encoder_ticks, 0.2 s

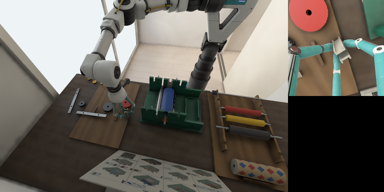R joints 96 59 -109 61 -77 76 138, 610 -470 42, -1 6 -100, 75 66 3, 16, tips 0 -9 200, 19 11 203, -9 8 200. Torso joints 310. Base. Camera 947 -266 644, -61 -17 -77, -22 97 -4
3139,2719,810,2737,1167,2916,3618,16,0,-9,200,19,11,203,-9,8,200,310,0,0,2048

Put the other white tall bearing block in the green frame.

3149,2721,812,2742,1165,2927,3622,1,0,-6,199,7,4,199,-3,10,199,310,0,0,2048
